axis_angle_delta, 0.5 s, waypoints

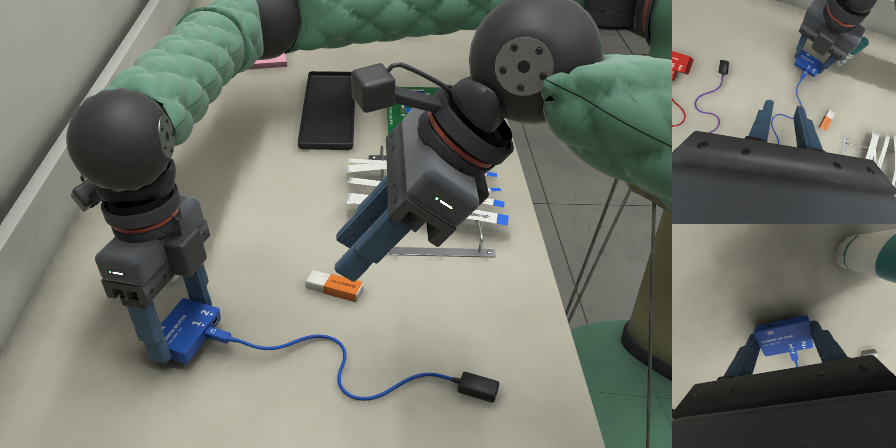R 912 -203 26, -6 12 -99, -91 -42 0, 69. L 833 -35 175, 42 -41 -81, -70 -71 0, 30. Camera 1176 315 560, -55 -59 -59, -73 68 0

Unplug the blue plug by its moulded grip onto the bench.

right position: -0.4 3.4 8.2; rotation: 0.00 0.00 1.00 19.6; gripper: 5.9
left position: 2.3 -8.9 -3.6; rotation: -0.18 -0.11 -0.98 0.9
